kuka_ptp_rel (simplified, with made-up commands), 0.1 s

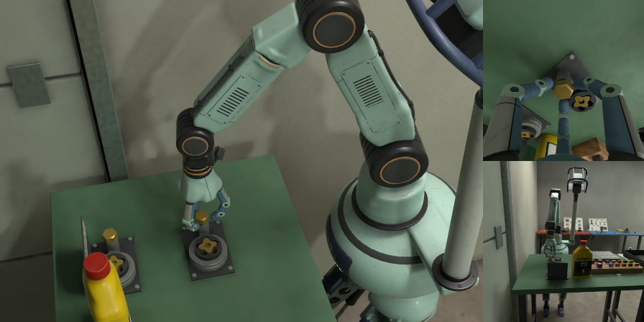R joints 10 13 124 2 36 -120, 373 -69 71, 0 0 -100, -32 95 0, 39, tips 0 -28 146, 23 13 146, -24 14 147. Torso joints 291. Base. Camera 507 820 1172, -17 -67 -72, -97 25 -1

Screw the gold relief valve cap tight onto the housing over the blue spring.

PTP_REL {A1 -0.14, A2 0.09, A3 -0.07, A4 -0.21, A5 0.00, A6 -1.06}
GRIP(28.7)
